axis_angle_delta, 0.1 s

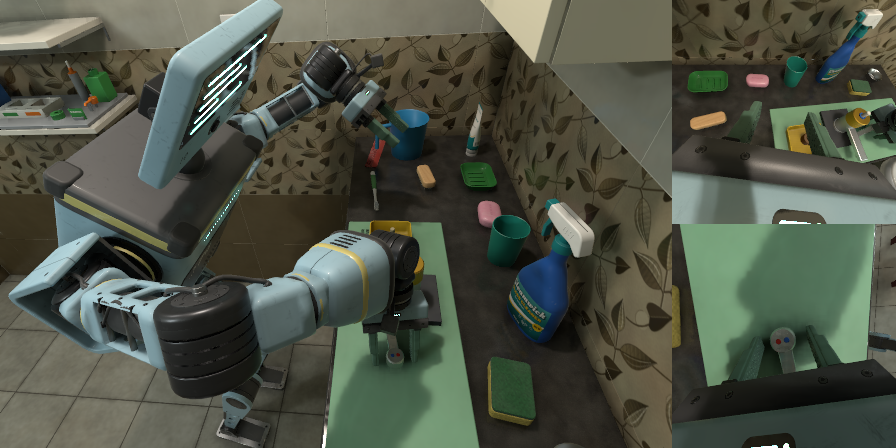R 559 -175 28, 9 -33 -94, -96 -28 0, 59. L 517 222 260, 77 -16 -61, -20 -98 0, 60. Base. Camera 572 -519 662, -21 72 -67, 97 22 -7

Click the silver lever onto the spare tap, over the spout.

right position: 0.0 0.0 0.0; rotation: -0.05 0.03 -1.00 0.4; gripper: 2.3
left position: 0.0 0.0 0.0
